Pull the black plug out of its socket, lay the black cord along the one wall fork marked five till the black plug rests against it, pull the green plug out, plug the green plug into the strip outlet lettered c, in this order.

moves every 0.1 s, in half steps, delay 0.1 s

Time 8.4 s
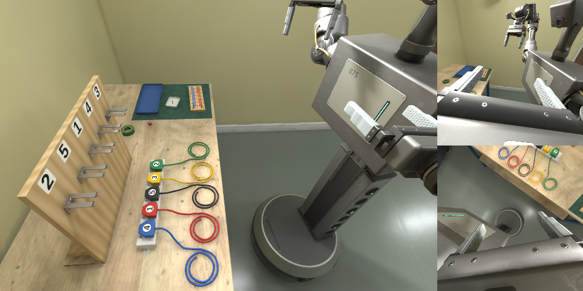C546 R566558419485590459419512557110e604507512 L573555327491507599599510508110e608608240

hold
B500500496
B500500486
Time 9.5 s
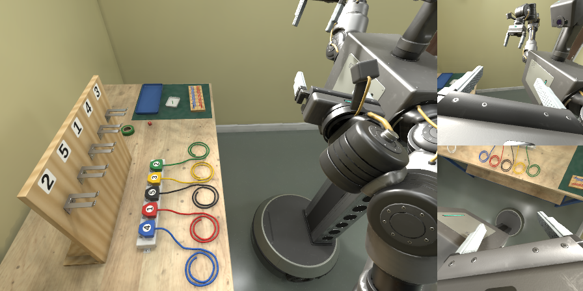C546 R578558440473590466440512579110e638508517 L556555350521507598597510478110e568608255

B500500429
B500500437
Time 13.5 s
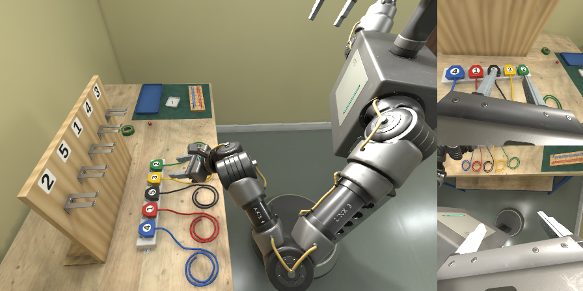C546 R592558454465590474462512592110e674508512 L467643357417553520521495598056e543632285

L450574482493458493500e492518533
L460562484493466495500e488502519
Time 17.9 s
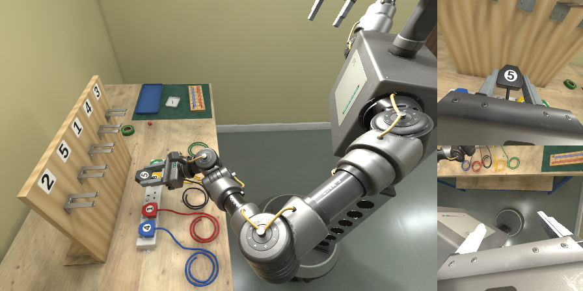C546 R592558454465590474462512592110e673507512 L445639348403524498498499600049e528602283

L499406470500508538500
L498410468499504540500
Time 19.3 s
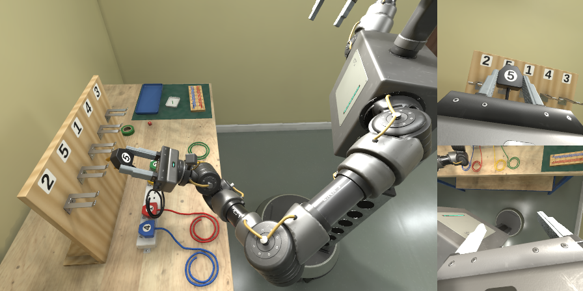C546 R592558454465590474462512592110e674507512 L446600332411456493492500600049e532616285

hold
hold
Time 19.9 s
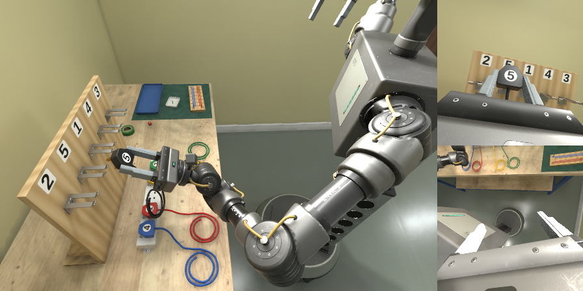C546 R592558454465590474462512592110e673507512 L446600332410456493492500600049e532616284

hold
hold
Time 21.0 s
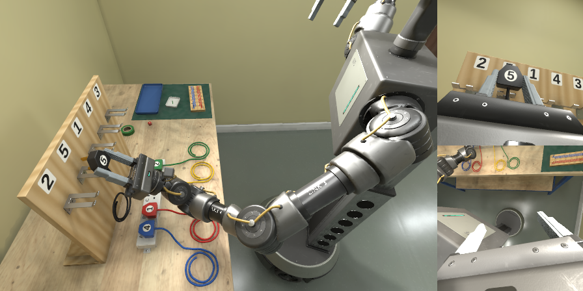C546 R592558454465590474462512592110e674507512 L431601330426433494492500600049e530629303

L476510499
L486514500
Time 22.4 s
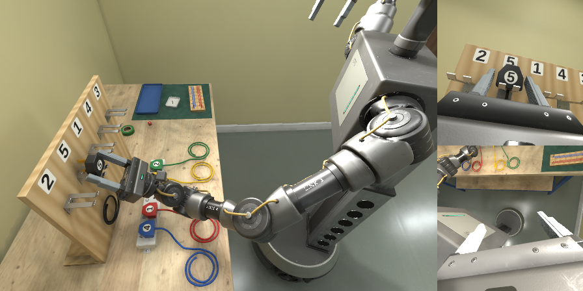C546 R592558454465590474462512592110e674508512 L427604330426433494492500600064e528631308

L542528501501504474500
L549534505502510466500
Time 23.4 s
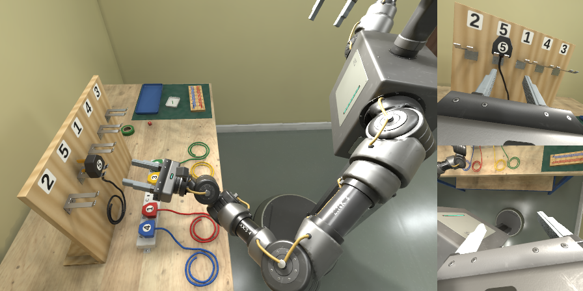C546 R592558454465590474462512592110e673508512 L442621339402484511511501599056e541621278

L506540558493506458500
L506540558493506458500
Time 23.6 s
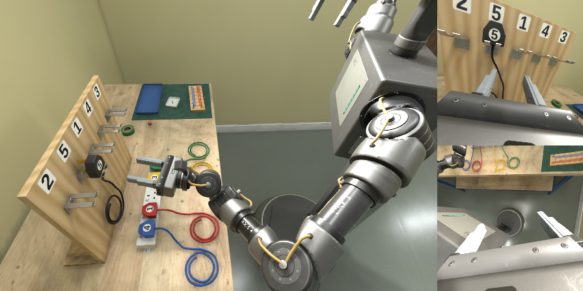C546 R592558454465590474462512592110e674508512 L443624343401494513513501599056e540620278

L508542557495504458500
L510542557495502458500
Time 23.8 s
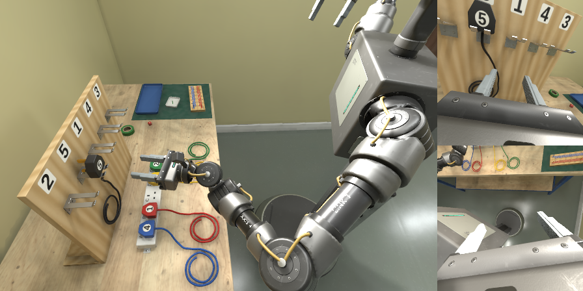C546 R592558454465590474462512592110e674508512 L443628349401508515515501599056e539618278

L510544557495500458500e471486527
L510544553496498460500
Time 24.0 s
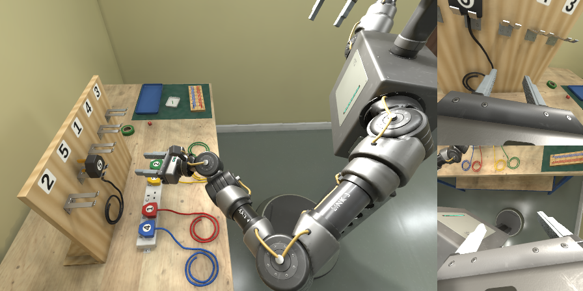C546 R592558454465590474462512592110e674508512 L444632354403521515515500599056e536617280

L510546551496496460500
L512546549497494458500
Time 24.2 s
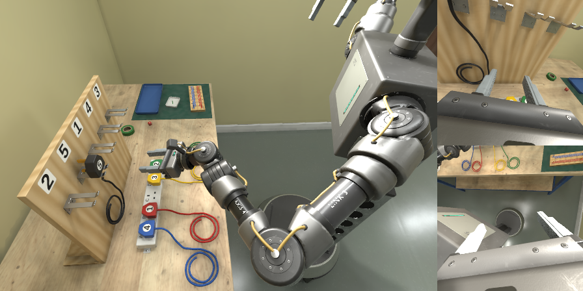C546 R592558454465590474462512592110e674507512 L445637360407534514515499599056e533616284

L512548549497490458500
L514550549497488458500
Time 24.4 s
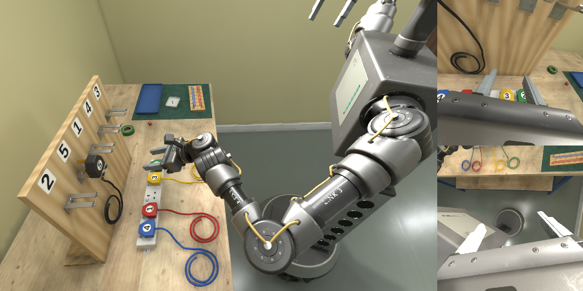C546 R592558454465590474462512592110e674507512 L446641365412545512513498599056e530619291

L514552549495486458500
L514552551496486460500e461500637
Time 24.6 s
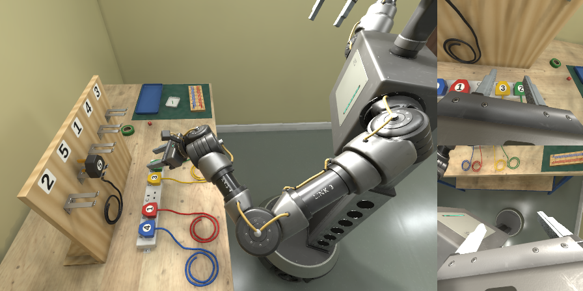C546 R592558454465590474462512592110e674507512 L447645369418557508508497600056e526624303

L514544555496490464500e444436597
L513536541496490468500e440392553
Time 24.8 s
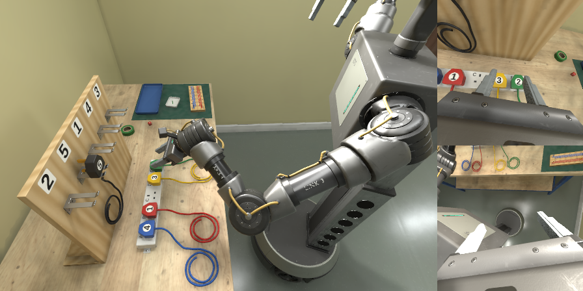C546 R592558454465590474462512592110e674507512 L448650374426567504503497600056e523626316

L509528523497488474500e452396536
L508526517499490476500e470426540
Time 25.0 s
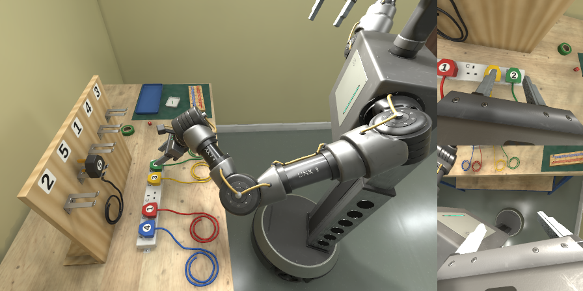C546 R592558455465590474462512592110e674508512 L449654379433574502501498600056e517616322

L511528527499492474500e478442551
L512528531499492472500e483450560
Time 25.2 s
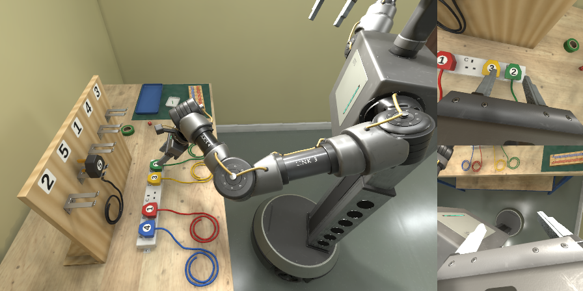C546 R592558454465590474462512592110e674508512 L450656380439579499496499600056e514608325

L507520523498492480500
L503510512
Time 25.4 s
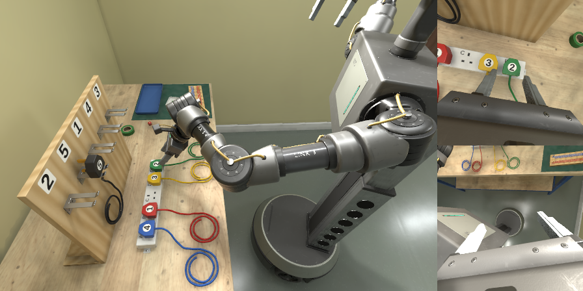C546 R592558454465590474462512592110e674508512 L451659383447585497494499600056e512603331

hold
hold
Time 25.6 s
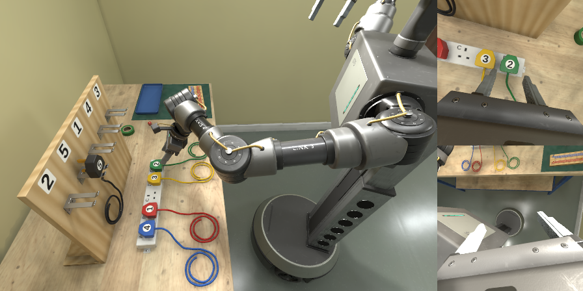C546 R592558455465590474462512592110e674508512 L451660385450587495491500600056e511602334

hold
hold
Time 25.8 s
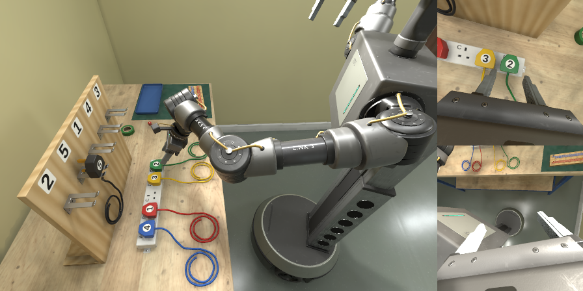C546 R592558454465590474462512592110e674508512 L451660385450587495491500600056e512602334

L488524499e500496496
L473546497e500500500
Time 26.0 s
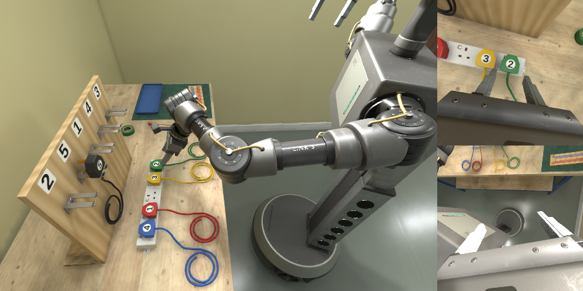C546 R592558454465590474462512592110e674508512 L451660385450587496492500600056e512602334

L467554494
L471548495
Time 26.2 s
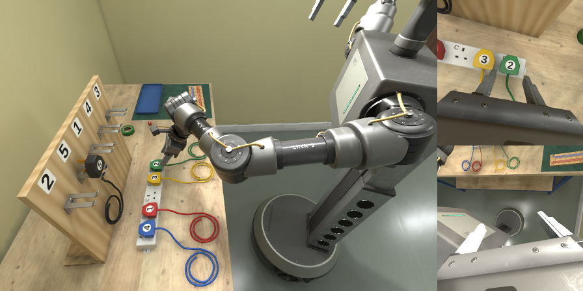C546 R592558455465590474462512592110e673507512 L449665385450587495492501600056e511602334

L477540497
L484530498
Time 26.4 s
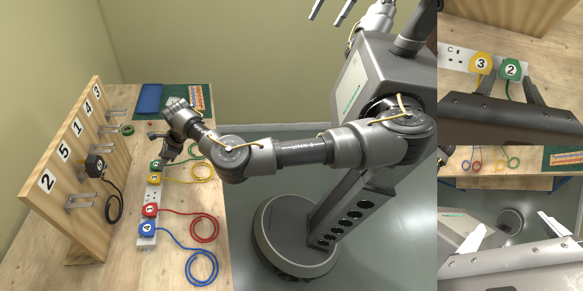C546 R592558454465590474462512592110e674508512 L446669384450587495491500600056e512603335

L490516499
L496506500
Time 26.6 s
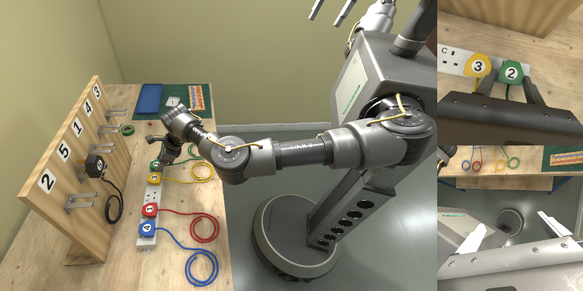C546 R592558454465590474462512592110e674508512 L444673384450587495491500600056e512604336

hold
L500500500500500500479
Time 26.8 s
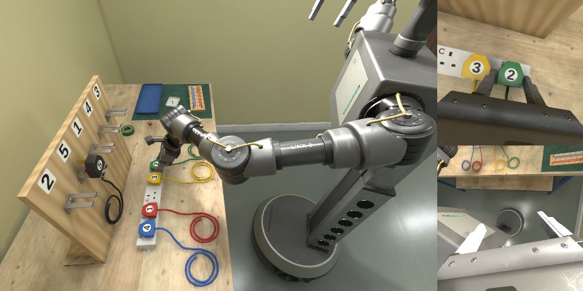C546 R592558455465590474462512592110e674508512 L444674384450587495492500600056e512605336

hold
L500498500
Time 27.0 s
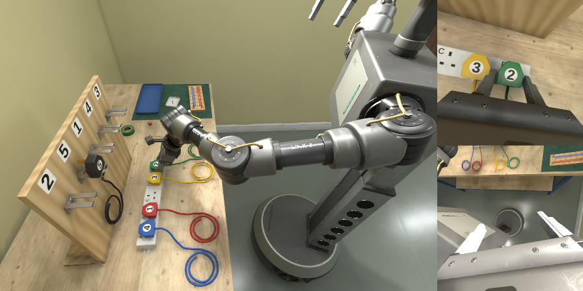C546 R592558454465590474462512592110e674508512 L444674384450587495492500600050e512605336

hold
hold
hold
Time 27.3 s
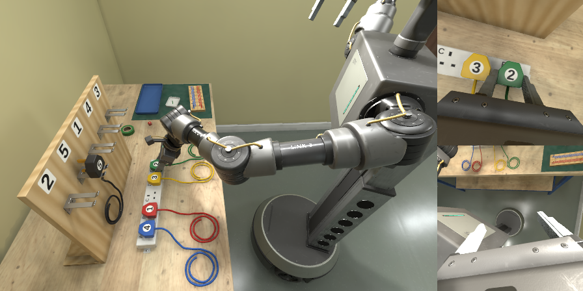C546 R592558454465590474462512592110e674508512 L444674384450587495492500600049e512605336

hold
hold
hold
L502496500
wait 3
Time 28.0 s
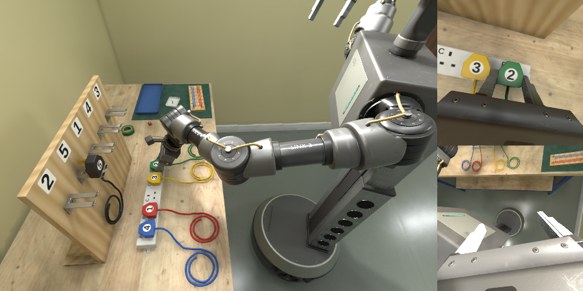C546 R592558454465590474462512592110e674508512 L444674384450587495492500600049e512605336

L500484500500500502500
L500472500501500506500
L500460500
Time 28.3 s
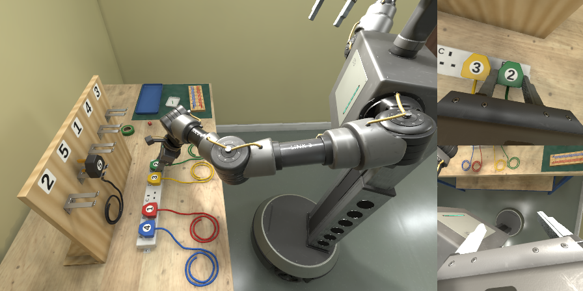C546 R592558454465590474462512592110e674508512 L444674384450587495492500600049e512605336

L500446500501500508500
L502436500
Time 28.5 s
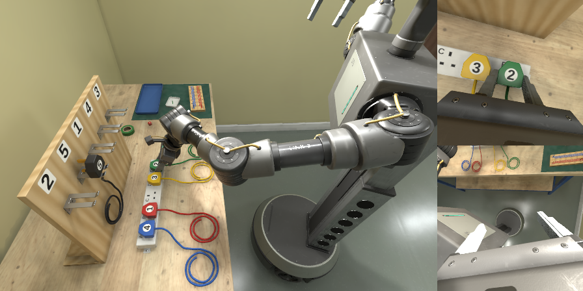C546 R591558455466590474462512592110e674508512 L444673384451587496492500600049e512604335

L502432498
L503446488498500502500
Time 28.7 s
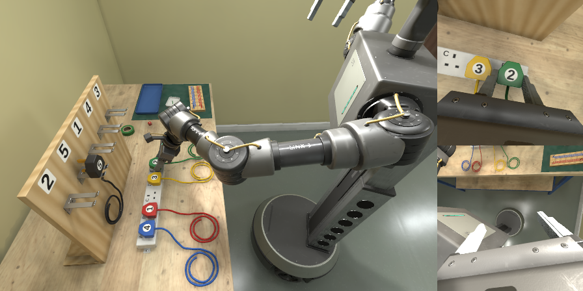C546 R591558454465590474462512592110e673508512 L444668384449586496491500600049e511602334

L499456472499500494500
L500470444e495462454
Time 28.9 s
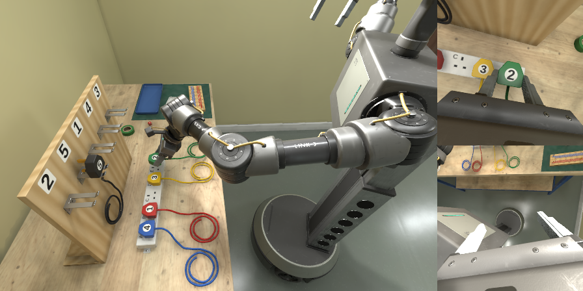C546 R593558454465590474462512592110e674507512 L445662383447585496492500600049e511600333

L505488415e499462424
L511498398500500498500
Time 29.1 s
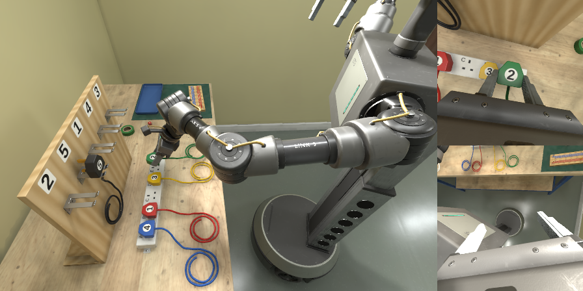C546 R592558455465590474462512592110e674508512 L444658379449586496492500600049e511596329

L511500400
L508504409
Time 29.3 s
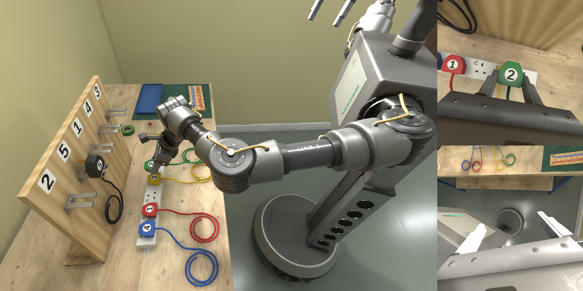C546 R592558455465590474462512592110e673508512 L445658369449586496492500600049e511594320

L505510421
L502520445
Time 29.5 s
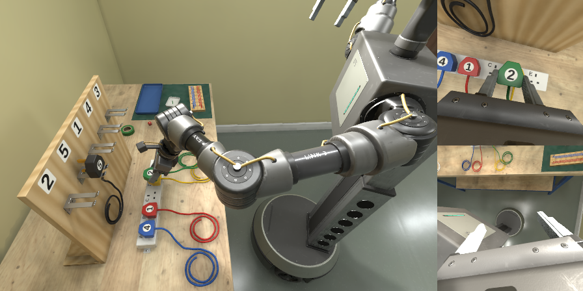C546 R592558454465590474462512592110e674508512 L446658360450586496492500600049e513594312

L502530468
L502536486
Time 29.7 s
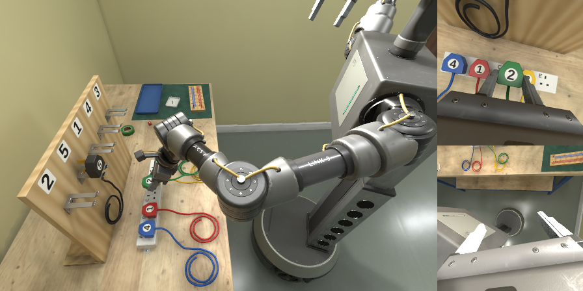C546 R592558454465590474462512592110e674508512 L446660353450587496492500600049e515595306

L502536496
L500524500
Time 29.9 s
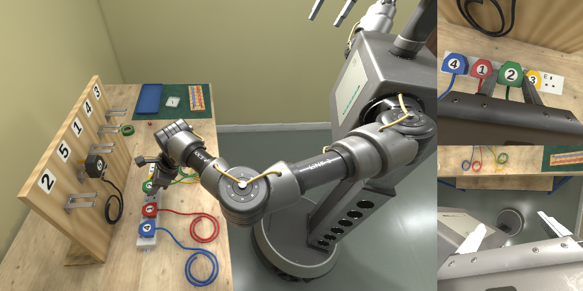C546 R592558454465590474462512592110e674508512 L447664352450587496492500600049e516597305

hold
hold
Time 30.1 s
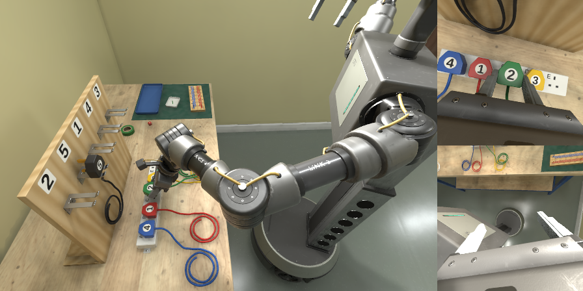C546 R592558454465590474462512592110e674508512 L447667352450587496492500600049e516598305

hold
L500502500
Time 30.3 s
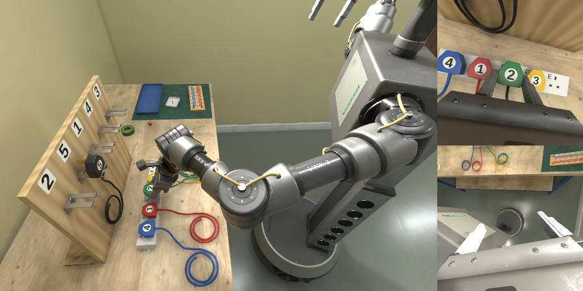C546 R592558454465590474462512592110e674508512 L447667352450587496492500600049e516598305

L500508500500500502500
L500514500
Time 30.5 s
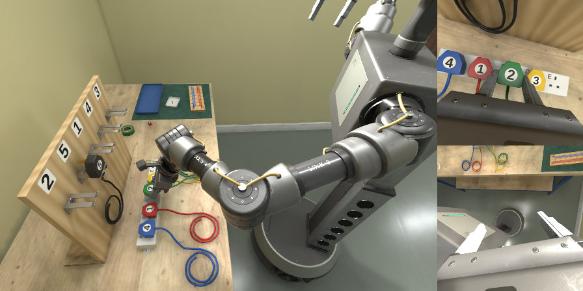C546 R592558454465590474462512592110e674508512 L447667352450586496492500600049e516598305

L500516500
L500510500
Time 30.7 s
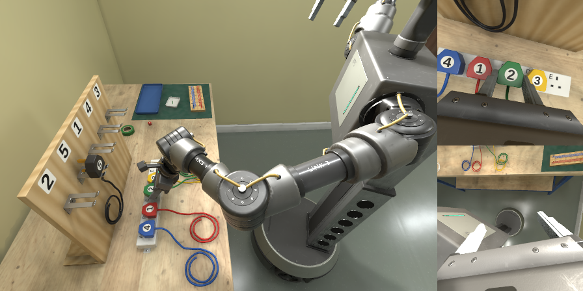C546 R592558454465590474462512592110e674508512 L446669351449586496492500600049e516599305

hold
hold
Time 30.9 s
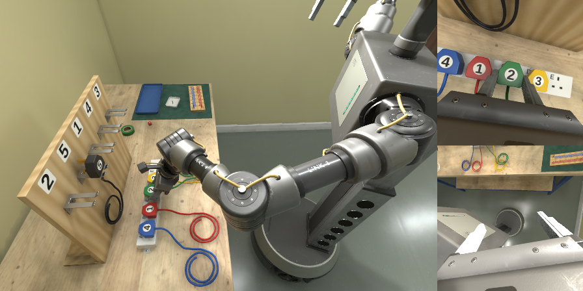C546 R592558454465590474462512592110e674508512 L446669351449586496491500600049e516600305

L502516500500502498500
L502530500502502496500
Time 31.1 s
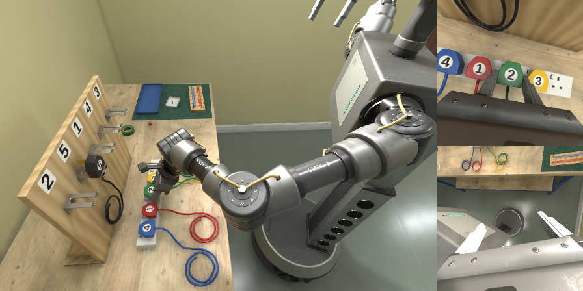C546 R592558454465590474462512592110e674508512 L446669351449586496492500600049e516600305

L502544500501500492500
L502550502501500490500
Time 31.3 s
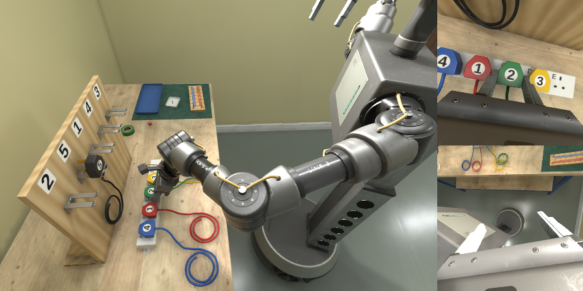C546 R593558454465590474462512592110e674508512 L446672351449586496492500600049e517601305

L500550502
L502548502
